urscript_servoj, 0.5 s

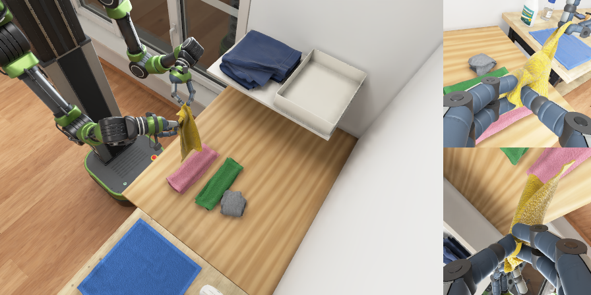R joints -5 24 112 57 -79 162, 594 4 376, 10 63 -77, -58 -59 -56, 0, tips 0 -6 145, 12 4 147, -12 3 146. L joints 17 2 130 82 -104 64, 522 141 348, 71 -53 -46, -53 -83 14, 0, tips 0 9 146, 12 -8 147, -12 -7 147. Torso joints 672. Base. Camera 1077 -369 1241, -30 43 -85, 77 64 5
servoj([-0.0933, 0.4205, 1.9621, 0.9862, -1.3753, 2.8295]) # right
rq_move(255) # right
set_thumb([0.000, -0.006, 0.145]) # right
set_index([0.012, 0.004, 0.147]) # right
set_middle([-0.012, 0.003, 0.146]) # right
servoj([0.2980, 0.0368, 2.2637, 1.4278, -1.8076, 1.1248]) # left
rq_move(255) # left
set_thumb([0.000, 0.009, 0.146]) # left
set_index([0.012, -0.008, 0.147]) # left
set_middle([-0.012, -0.007, 0.147]) # left
set_torso([0.672])
set_base([0.000, 0.000, 0.0000])

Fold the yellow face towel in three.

servoj([-0.0810, 0.5658, 1.8563, 1.0927, -1.5831, 2.5504]) # right
set_thumb([0.000, 0.024, 0.125]) # right
set_index([0.012, -0.022, 0.132]) # right
set_middle([-0.012, -0.019, 0.133]) # right
servoj([0.2504, 0.0274, 2.1967, 1.4245, -1.7857, 0.9623]) # left
set_thumb([0.000, -0.007, 0.139]) # left
set_index([0.012, 0.005, 0.142]) # left
set_middle([-0.012, 0.006, 0.141]) # left
set_base([0.000, 0.000, 0.0001])
